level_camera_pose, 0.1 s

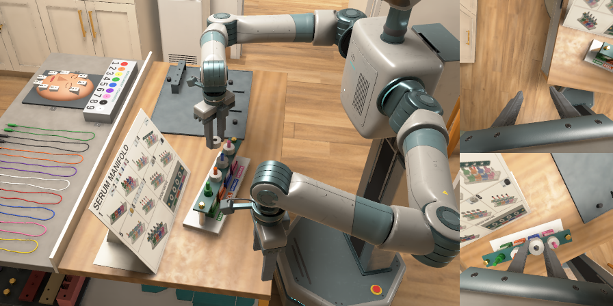R -31 992 1095, 1 100 1, 70 -1 71, 37. L 89 905 594, 0 100 0, -19 0 98, 71. Base. Camera 1181, 1 69 72, 100 -2 0
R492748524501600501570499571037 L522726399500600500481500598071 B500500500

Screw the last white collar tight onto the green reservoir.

R490747505500600500561500580000
